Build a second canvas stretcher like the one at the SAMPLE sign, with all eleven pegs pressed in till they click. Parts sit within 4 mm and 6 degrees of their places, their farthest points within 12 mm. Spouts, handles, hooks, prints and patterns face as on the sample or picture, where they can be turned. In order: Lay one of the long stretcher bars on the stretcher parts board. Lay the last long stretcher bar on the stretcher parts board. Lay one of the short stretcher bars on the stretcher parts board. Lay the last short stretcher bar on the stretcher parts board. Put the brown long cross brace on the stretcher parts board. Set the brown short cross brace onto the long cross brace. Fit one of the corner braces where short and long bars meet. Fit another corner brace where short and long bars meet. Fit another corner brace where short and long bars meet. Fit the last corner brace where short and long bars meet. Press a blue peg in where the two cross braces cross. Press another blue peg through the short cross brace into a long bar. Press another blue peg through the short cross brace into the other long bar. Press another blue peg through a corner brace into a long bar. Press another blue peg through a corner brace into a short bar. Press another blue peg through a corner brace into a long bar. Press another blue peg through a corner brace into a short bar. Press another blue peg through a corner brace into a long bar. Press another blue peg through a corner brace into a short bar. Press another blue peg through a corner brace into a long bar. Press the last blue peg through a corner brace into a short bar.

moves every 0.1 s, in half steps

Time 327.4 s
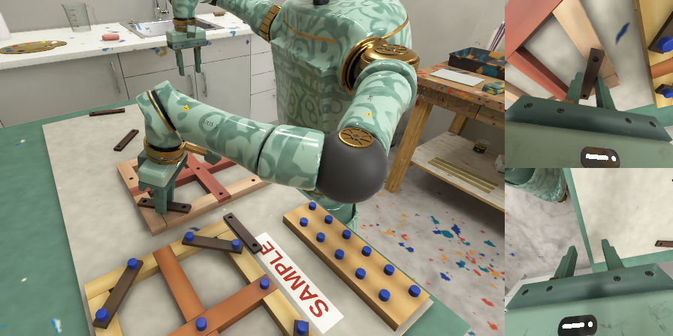C537 R449582484499600500418499443046e465530554 L457607356483598503483500401025e532554321

R489504483500508500490 L500488500
R475510460500516500500 L500474500
R460516438500522500500 L500466500
R448520423500528500500 L501464499
R444522415497532500500 L503470500
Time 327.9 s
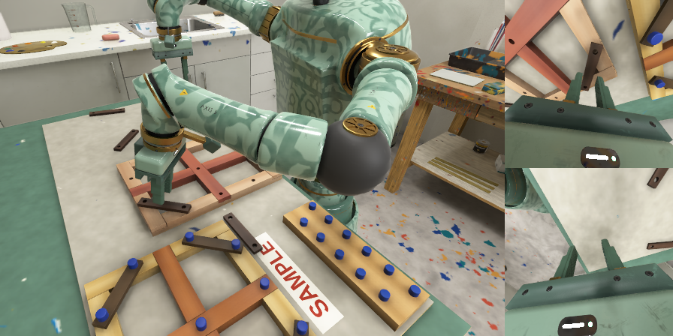C537 R439586469500600501408501460042e456528541 L457600356483598503483500401025e532551321

R444522415497534500500 L501478501
R442522414499534501500
R442522414497532503500 L500496500
R442522414497532503500
R442522414499532501500
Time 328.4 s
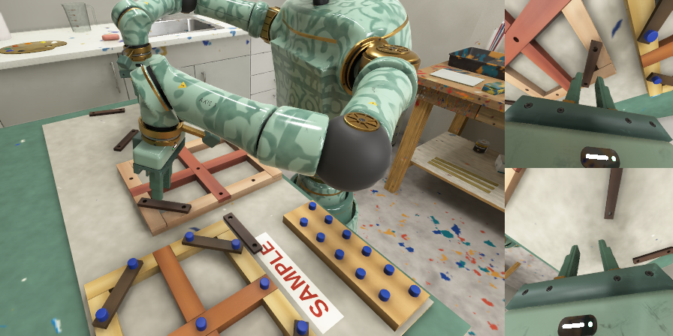C537 R423592446500600501400500491036e446531517 L457598356483598503483500401025e531549321

R444522415499532501500
R445524417499532501500
R453532431500528503500
R464542448499520504500
R481540471497512503500
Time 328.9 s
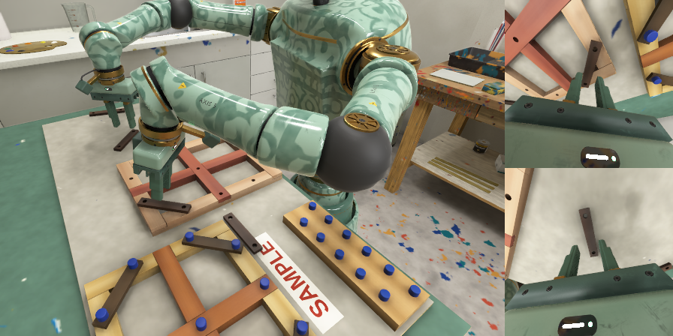C537 R411602428500600501401500515036e444538492 L457598356483598503483500401025e531549321

R493532490
R497516500
R499504501
R500500500
hold
hold
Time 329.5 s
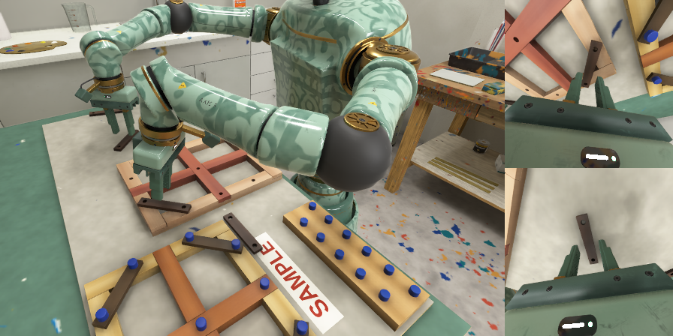C537 R410605427499600500401499516036e443541491 L457598356483598503483500401025e531549321

R501512501
R503524503
R503528503501500501500
R501524501
R501514501500498500500
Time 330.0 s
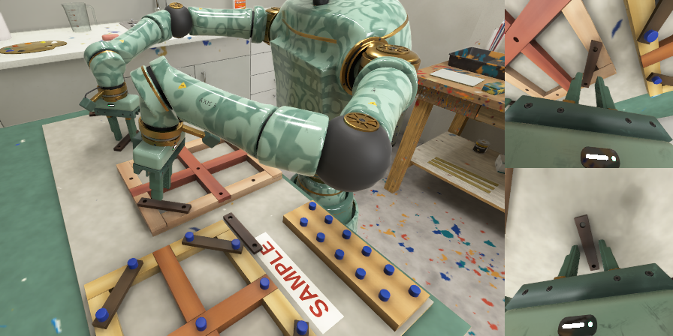C537 R411611427499600500401499515036e443544491 L457598356483598503483500401025e531549321

hold
R500498500500500500500
R500498500500500500464
hold
hold
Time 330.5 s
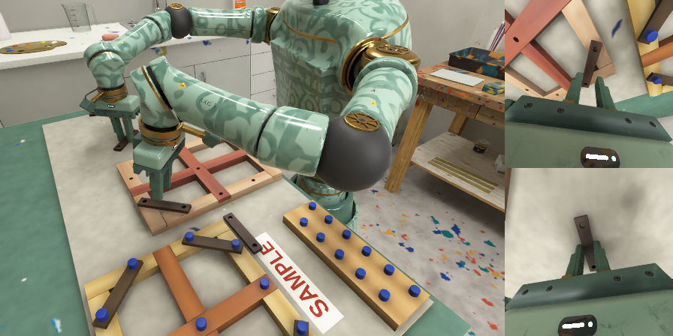C537 R410611427499600500401499515019e443544491 L457598356483598503483500401025e531549321

hold
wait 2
R503478500
R501456499
R507442490
R515440478
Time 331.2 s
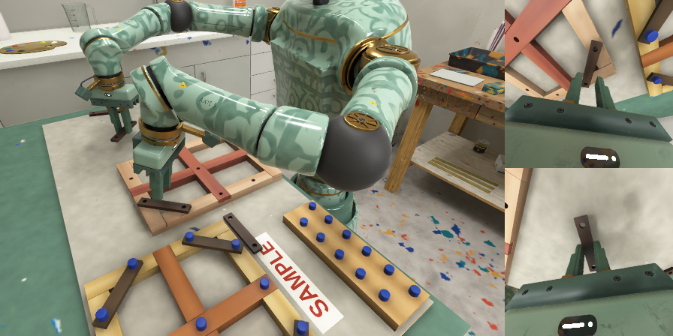C537 R411602426499600500401499515019e444540490 L457598356483598503483500401025e531549321

R531458451500502500500
R545480426
R553494413
R554498412500502500500
R554500412
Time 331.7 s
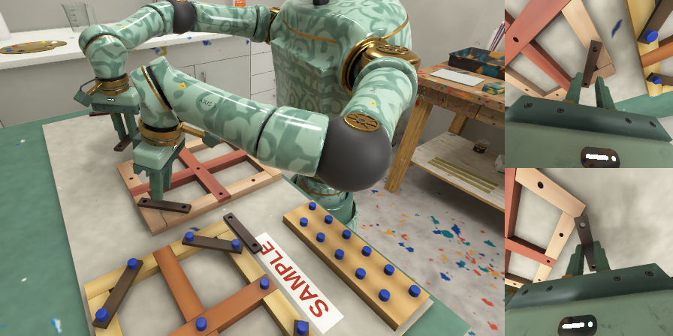C537 R424598405499600501401499517019e449537474 L457598356483599503483500401025e531549321

R554500415
R547502425499502499500
R537506440
R520516466
R507522490
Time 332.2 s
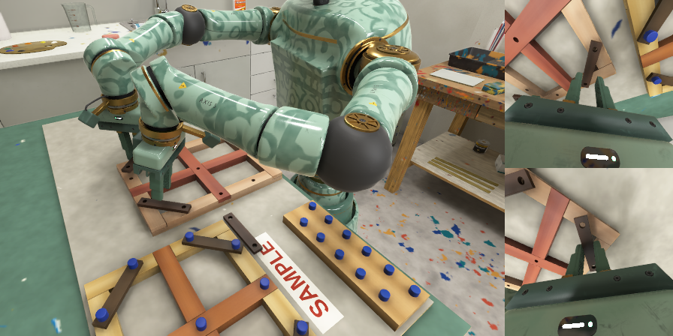C537 R433600389500600500402500518019e458541457 L457598356483598503483500401025e531549321

R500522500
R501520501
hold
R500502500
hold
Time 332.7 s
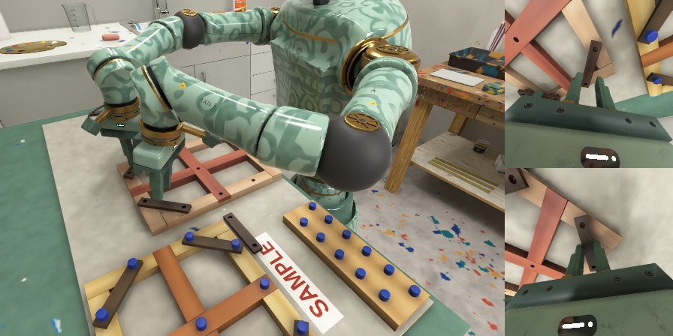C537 R433604389500600500402500518019e458543457 L457598356483598503483500401025e531549321

R501500501
hold
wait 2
R501504501501500501500
R501510501
R501510501
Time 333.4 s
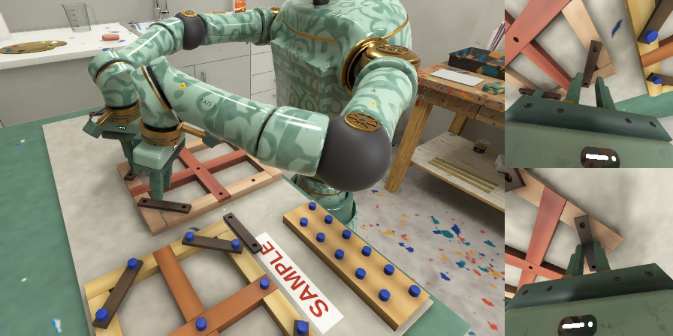C537 R433606389499600501402499518019e458544456 L457598356483598503483500401025e531549321

R501508501499500501510
R501504501499500501506
hold
hold
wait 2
R500488500
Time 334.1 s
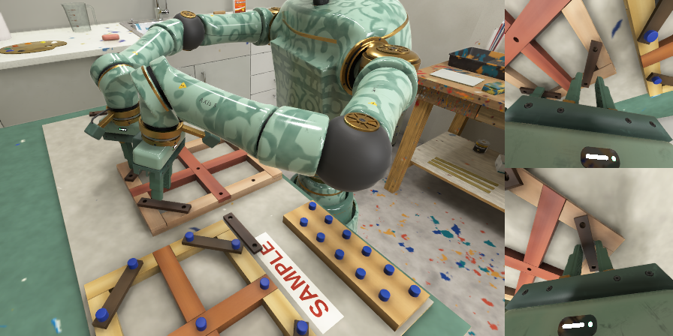C537 R433606389499600500402499518025e457544457 L457598356483598503483500401025e531549321

R500474500
R500464500
R501462501
R501468501
R501478501
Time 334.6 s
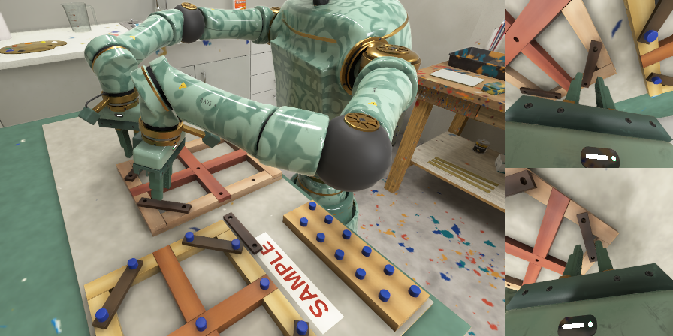C537 R433598389499600500402499518025e458540457 L457598356483598503483500401025e531549321

hold
hold
hold
B500497503
B500488512
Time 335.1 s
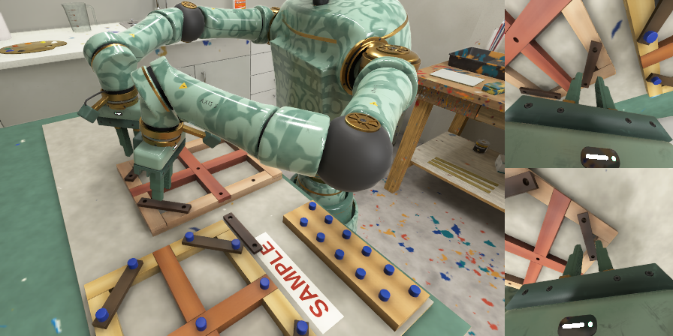C537 R433597389499600500401499517025e458539457 L457598356483598503484500401025e532549322

B500475525
B501462538
B502452549
B503445556
R500498500 B503440561
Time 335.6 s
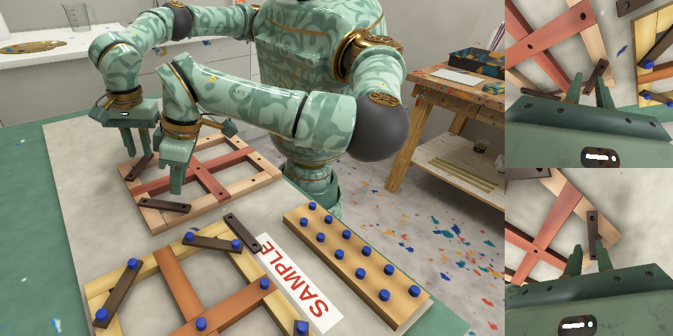C537 R436597389499600500400499499025e449539460 L465598361483598500501500400025e543549338

B503439562
B503441561
B503444557
B502451550
B501460541
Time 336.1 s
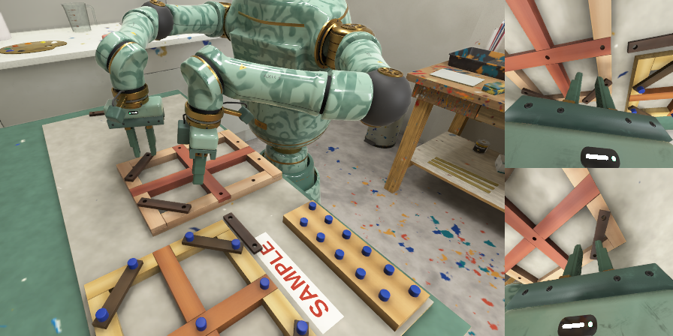C537 R438597389499600500402499478025e436539461 L473598369483599496522500403025e555549363

B501473527
B500485515
hold
hold
hold
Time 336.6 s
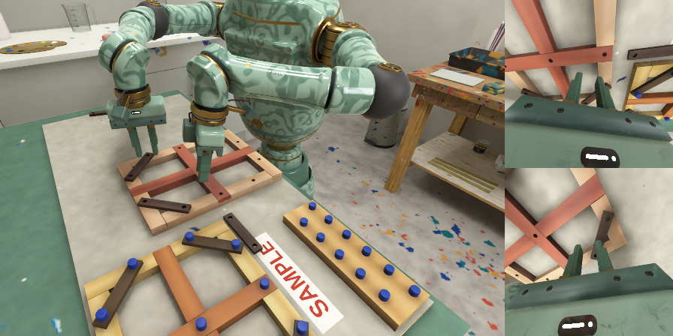C537 R439597389499600500403499474025e433539461 L475598370483598496526500403025e557549370

hold
hold
hold
hold
L506498497499512499511
L510498490499524496500
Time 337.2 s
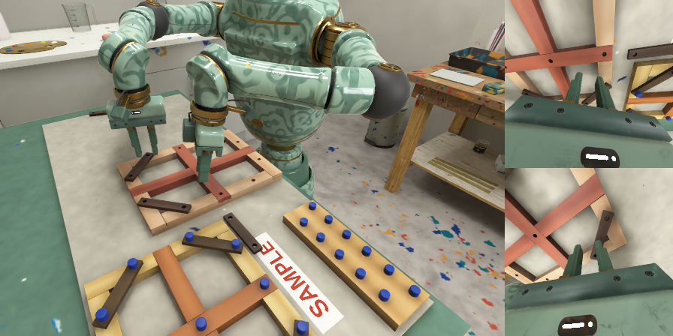C537 R439597389499600500403499474025e433539462 L475598370483599496523500403025e557549370

L514500486499530496500
L516500485499534496500
L517500486497534494500
L517500486497534494500
L516498485497536494500
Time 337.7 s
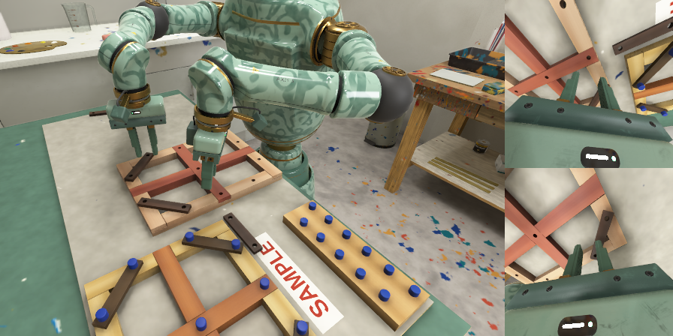C537 R439597389499600500403499474025e433539462 L479598365487599499491498400036e559551370

L516498485497536494500
L516500485499534493500
L517500486499534493500
L517500486497536494500
L517500483497536494500
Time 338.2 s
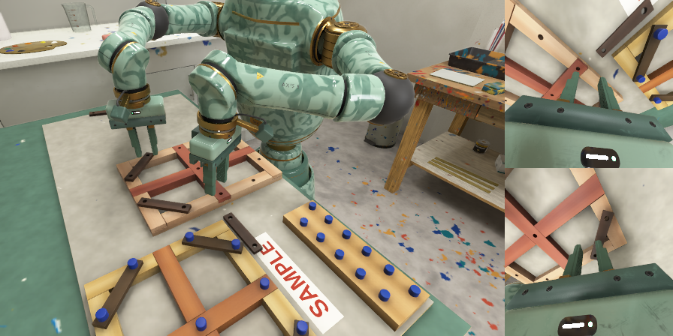C537 R439597389499600500403499474025e433539462 L484598361493600501458498409036e560552370

L517498483497534494500
L516498485499534496500
L516500485499536496500
L517502483497536494500
L516514485497532494500
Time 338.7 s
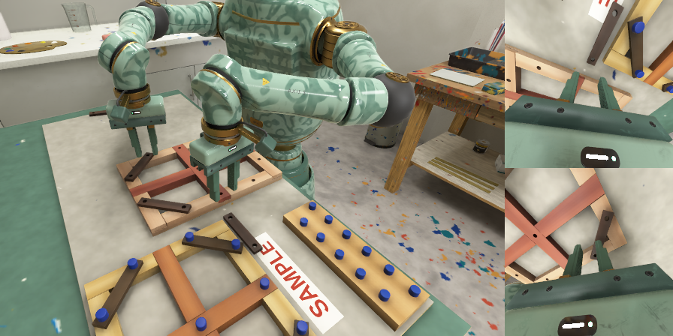C537 R439597389499600500403499474025e433539462 L488599356498600501430500429036e560553370

L514526486497530494500
L509530492499520496500
L504528496499508499500
L501518501
hold
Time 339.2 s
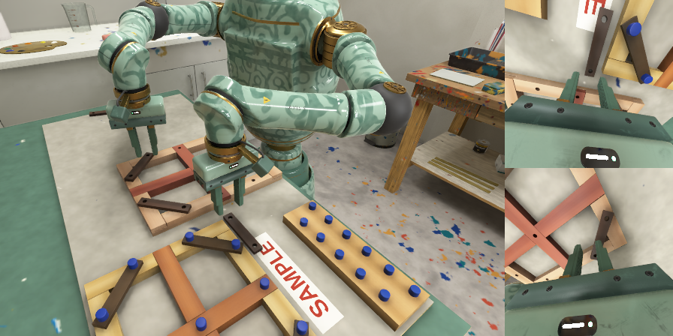C537 R439597389499600500403499474025e433539462 L490606354501600500420501441036e561557370

hold
hold
hold
L499512499
L496526499
L497530500
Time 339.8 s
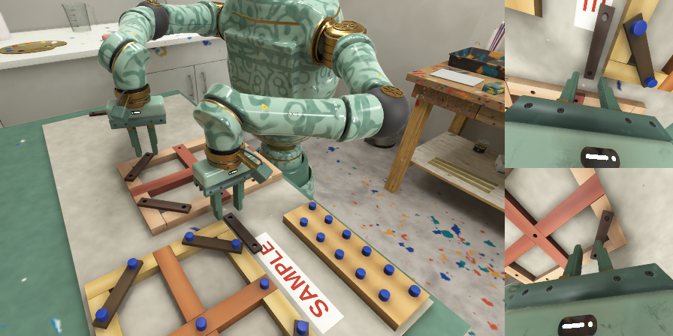C537 R439597389499600500403499474025e433539462 L489610354501600501420501440036e560559370

L499526501
L501514501
L501502501
hold
L501500501500500500464
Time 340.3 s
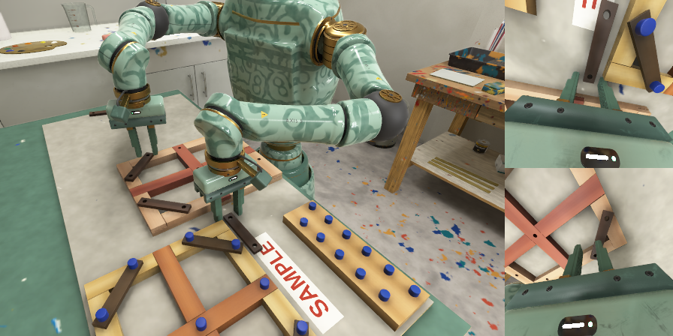C537 R439597389499600500403499474025e433539462 L489612354501600500420501440034e560561370

hold
hold
L500498500
hold
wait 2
L500480503
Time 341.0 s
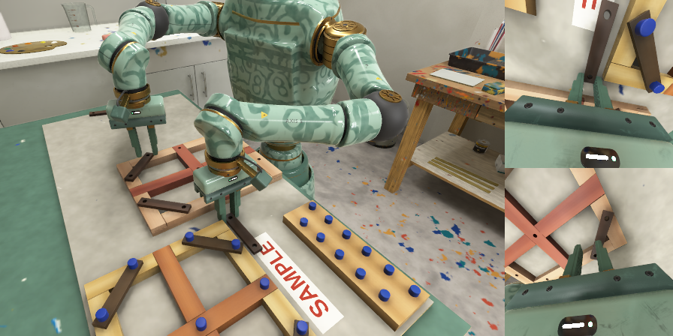C537 R439597389499600500403499474025e433539462 L490612354501600501420501440019e560561370

L501458504
L504444510500504500500
L508442520500510500500
L515458544500520500500
L520478564501530499500
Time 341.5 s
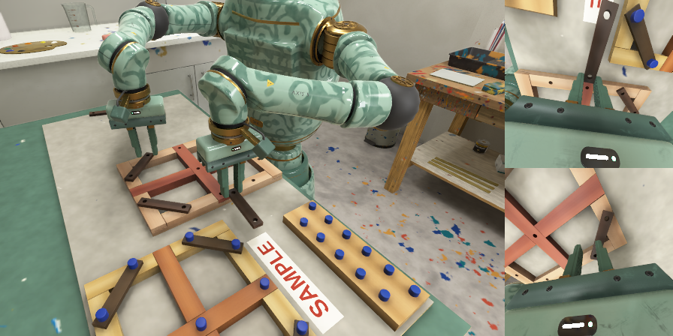C537 R439597389499600500403499474025e433539461 L492599361500600500413500450019e563554370

L524492571501532499500
L525498573501534499500
L527500574501534499500
L525502575501534499500
L525502575503534500500
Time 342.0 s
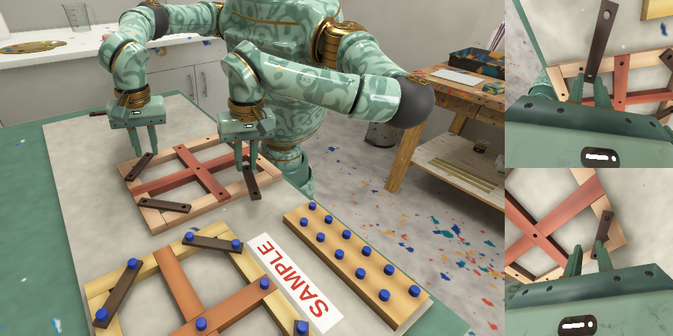C537 R439597389499600500403499474025e433539461 L499599381501600500402501480019e569554370

L524500574503536500500
L524500574501534499500
L524502574501534499500
L521504568501532499500
L519506557500526500500
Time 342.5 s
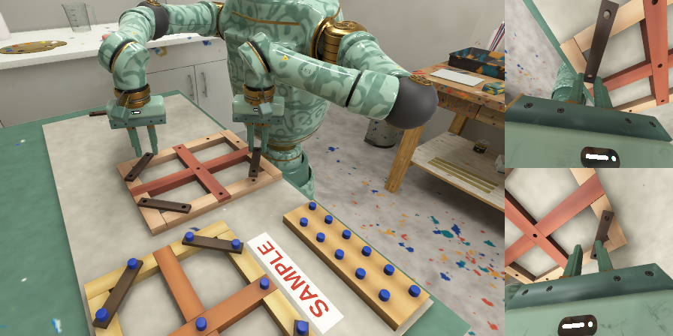C537 R439597389499600500403499474025e433539462 L505599399501600500401501511019e571554370

L512514536500516500500
L504522513
L500524503
L500518500
L501510501
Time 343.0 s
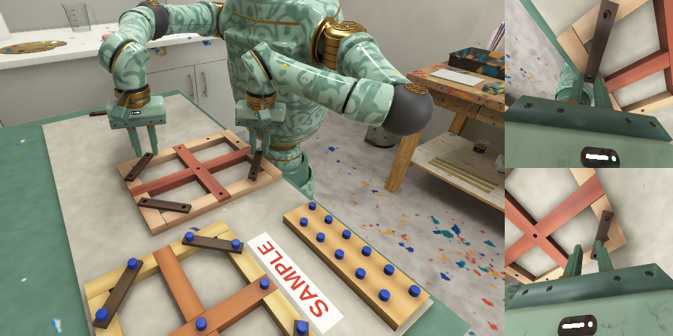C537 R439597389499600500403499474025e433539462 L506605402501600500401501515019e571558371

hold
hold
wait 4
L500504500501500501500
L499508499
L500510500
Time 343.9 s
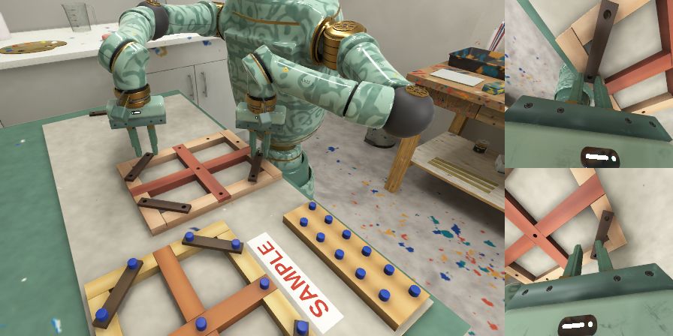C537 R439597389499600500403499474025e433539462 L506606402500600501401500515019e571559371

L500508500500500500510
L501504501500500500506
hold
hold
hold
hold
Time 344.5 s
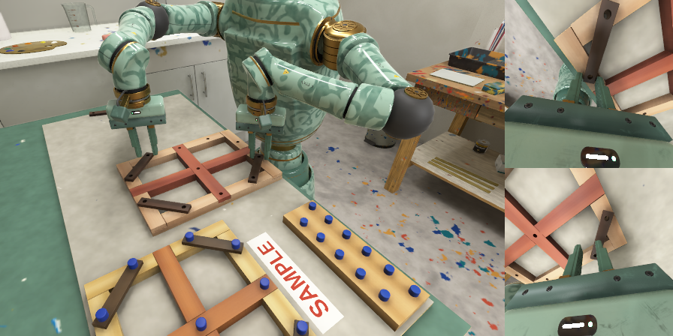C537 R439597389499600500403499474025e433539462 L506607402500600501401500515025e572560371

R488498517500508500511 L500478500
R474498536500518500500 L503458497
R462498553500528500500 L519450482
R455498563500534500500 L540448461
R453498564500534500500 L558456445
